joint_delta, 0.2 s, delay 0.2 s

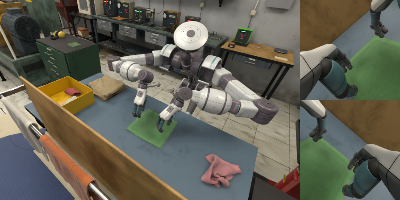R joints 119 45 -77 126 56 -84 66, 677 -51 86, 1 0 -100, 97 23 1, 51, tips 21 22 153, 30 94 155, 5 94 155. L joints 126 58 -85 129 60 -75 62, 670 147 79, 0 0 -100, -98 22 0, 51, tips 21 -22 153, 30 -94 155, 6 -94 155. Torso joints 267. Base. Camera 1312 462 825, -65 -45 -61, -60 80 5

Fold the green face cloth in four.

R474495486512456506525501t500500500i500499500m500500500 L475496490524439475576501t500500500i500501500m500500500 B500500500
